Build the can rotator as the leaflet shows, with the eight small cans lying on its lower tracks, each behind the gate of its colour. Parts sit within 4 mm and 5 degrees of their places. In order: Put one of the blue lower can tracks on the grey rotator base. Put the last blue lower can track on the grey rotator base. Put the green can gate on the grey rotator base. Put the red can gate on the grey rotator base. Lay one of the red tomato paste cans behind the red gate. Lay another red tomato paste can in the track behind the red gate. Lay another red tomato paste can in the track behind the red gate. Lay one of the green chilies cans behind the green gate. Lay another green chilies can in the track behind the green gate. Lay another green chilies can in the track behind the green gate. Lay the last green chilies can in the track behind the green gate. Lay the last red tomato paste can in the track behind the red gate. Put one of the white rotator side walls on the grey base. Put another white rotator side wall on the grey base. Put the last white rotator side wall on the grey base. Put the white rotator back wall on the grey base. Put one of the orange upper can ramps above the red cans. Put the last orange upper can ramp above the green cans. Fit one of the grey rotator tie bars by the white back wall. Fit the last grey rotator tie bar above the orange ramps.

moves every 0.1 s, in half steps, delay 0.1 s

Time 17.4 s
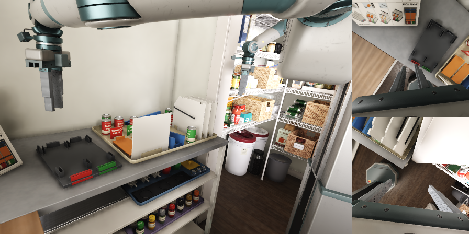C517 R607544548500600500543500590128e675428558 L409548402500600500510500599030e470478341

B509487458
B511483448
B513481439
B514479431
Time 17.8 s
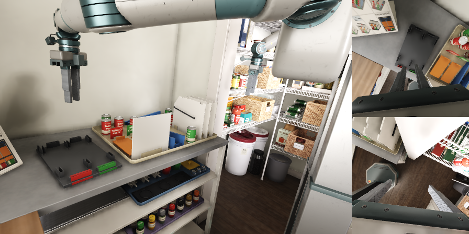C517 R624544555500600500555500584128e691428556 L409549436500600500523500597030e463478364

B515477425
B515476422
B516475420
B516475420
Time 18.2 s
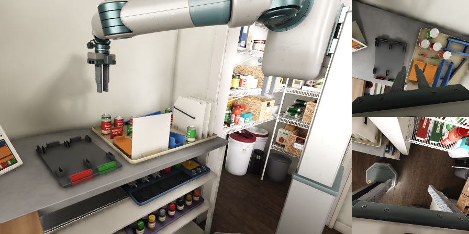C517 R655544561500600500572500570128e720428548 L420549492500600500544500590030e456478409

B516476422
B515478426
B514480432
B512482440
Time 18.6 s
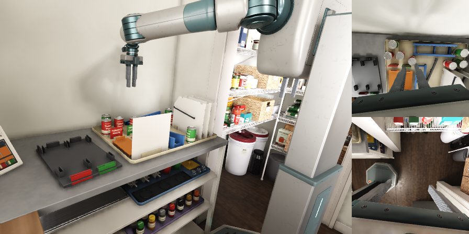C517 R691545560500600499587500550128e754428528 L446548551500600500564500576030e462478467

B510485450
B508488460
B506491472
B504495484
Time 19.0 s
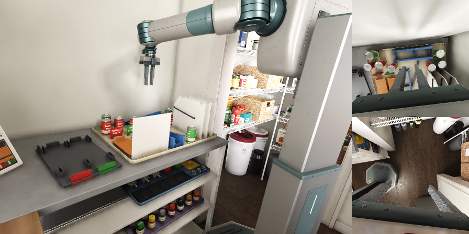C517 R709545555500600500592500539128e767428517 L464548577500600500573500568030e470478491

hold
hold
hold
hold
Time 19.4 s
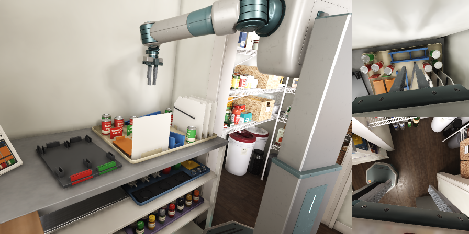C517 R710544555500600500592500538128e768428516 L465549579500600500574500567030e471478493

hold
hold
hold
hold
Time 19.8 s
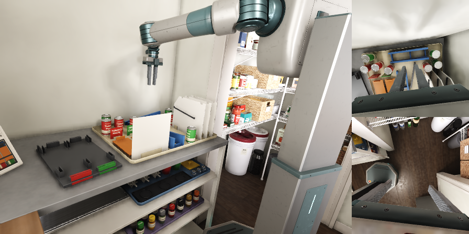C517 R710545555500600500592500538128e768428516 L466548579500600500574500567030e471478493

hold
hold
R500504498 L499504496
R500516498e499522504 L500516498e503518505
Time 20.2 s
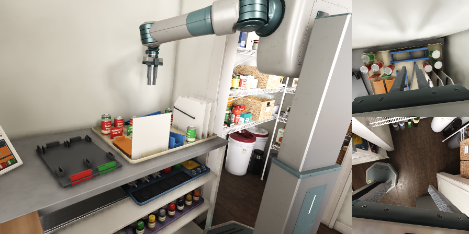C517 R710545555500600500592500538128e768428516 L465549579500600500574500567030e471478493

R500530498e500538502 L500530498e503534505
R499544496e500554502 L500546498e503550506
R498556498e501562504 L500556498e503556505
R498566498e501570508 L500566498e505562505
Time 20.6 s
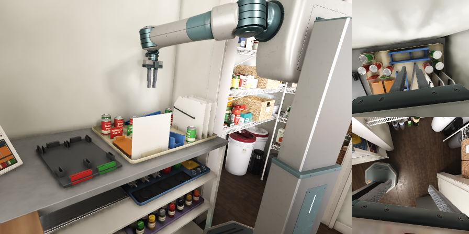C517 R710550555500600500592500538128e768432516 L465554579500600500574500567030e471482493

R500566498e501570508 L501566496e505564505
R501560496e501564504 L500560498e505560505
R501554496e502560502 L500554498e503556505
R501552496e500560502 L501552496e503554505
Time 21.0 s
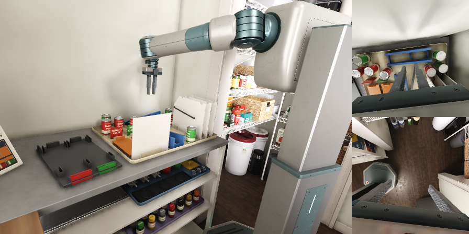C517 R710563555500600499592500538128e768445517 L465566579500600500574500567030e471495494

R500550498e500558502 L499552496e503554505
R500550498e500558502 L499550496e503554505
R500552498e499558504 L498552498e503554505
R498552498e499560504 L500552498e503554505
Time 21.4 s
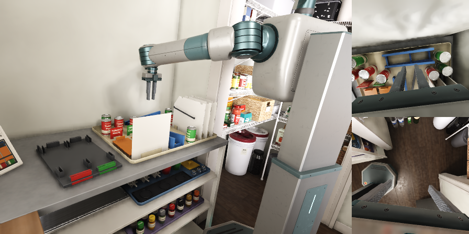C517 R710570555500600500592500538128e768452517 L465574579500600500574500567030e471502493

R498552498e500560502 L500552498e503556505
R498554498e500562502 L500554498e503558505
R501550496e500558500 L500550498e503556505
R501540496e501550496 L500540498e501550504
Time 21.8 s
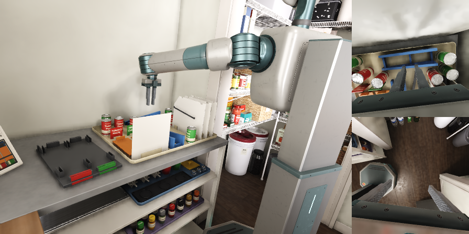C517 R710580555500600500592500538128e768462517 L465584579500600500574500567030e471511494

R500524498 L500524498e502534502
hold
hold
L499500496
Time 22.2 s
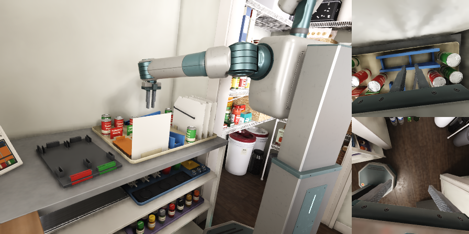C517 R710584555500600500592500538128e768468516 L465588579500600500574500567030e471518493

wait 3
L500496498
hold
L500506500
L498526502
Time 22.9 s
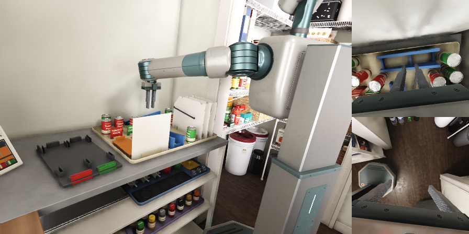C517 R710584555500600500592500538128e768468516 L465588579500600500574500567030e471517493

L495550505
L493566509
L493564509
L493552505
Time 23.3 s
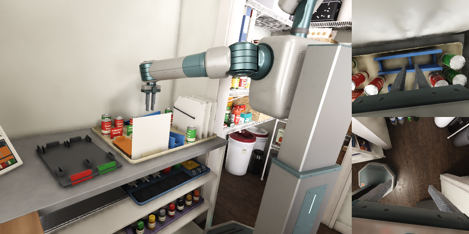C517 R710584555500600500592500538128e768468516 L465596580500600500574500567030e473522496

L498530502
hold
hold
hold
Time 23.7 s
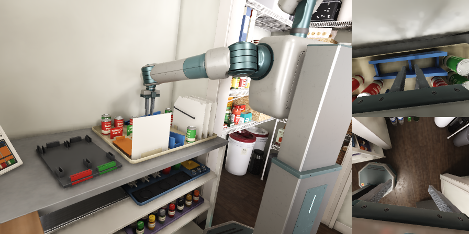C517 R710584555500600500592500538128e768468516 L464601581500600500574500567030e474523497

L498514498
L498532498
L499554496
L498564498
